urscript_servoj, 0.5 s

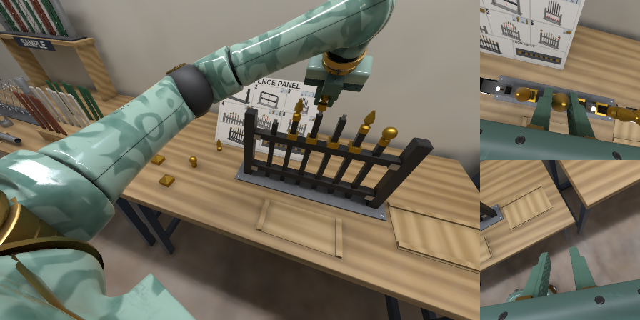R joints 127 95 -73 120 138 -123 -113, 408 -463 394, 50 0 -86, 0 -100 0, 28. L joints 102 19 -65 80 103 -130 -68, 660 132 333, 48 13 -87, 26 -97 0, 21. Torso joints 233. Base. Head 35 44. Camera 180 47 550, 59 42 -69, 58 -82 0
servoj([2.2112, 1.6667, -1.2771, 2.0887, 2.4141, -2.1424, -1.9683]) # right
rq_move(189) # right
servoj([1.7829, 0.3374, -1.1428, 1.4018, 1.7901, -2.2654, -1.1823]) # left
rq_move(206) # left
set_torso([0.233])
set_base([0.000, 0.000, 0.0000])
set_head([0.6161, 0.7641])

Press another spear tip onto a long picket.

servoj([1.7653, 0.3429, -1.1465, 1.4167, 1.7721, -2.2516, -1.1820]) # left
rq_move(255) # left
